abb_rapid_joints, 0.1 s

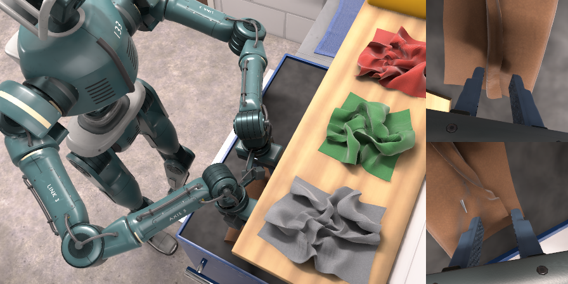R joints 72 31 -77 91 54 -82 -30, 571 -131 441, 40 -1 -92, 92 -2 40, 35. L joints 71 13 -74 81 59 -94 -27, 528 19 440, 20 1 -98, -98 0 -20, 31. Torso joints 498. Base. Camera 736 -403 1417, -34 39 -86, 86 49 -12
T_ROB_R: MoveAbsJ [72.0,31.0,-77.3,91.2,54.5,-81.7,-29.6], vmax, fine, tool0;
T_ROB_R: g_MoveTo 34.6;
T_ROB_L: MoveAbsJ [71.1,12.7,-73.8,81.3,59.3,-93.7,-26.7], vmax, fine, tool0;
T_ROB_L: g_MoveTo 31.4;
Set_torso [498.3];
Set_base [0.0,0.0,0.0];

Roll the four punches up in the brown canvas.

T_ROB_R: MoveAbsJ [72.0,29.1,-77.9,88.6,53.3,-80.2,-31.2], vmax, fine, tool0;
T_ROB_L: MoveAbsJ [70.9,14.0,-73.7,82.5,58.9,-93.4,-27.0], vmax, fine, tool0;
Set_base [-0.1,0.0,0.0];
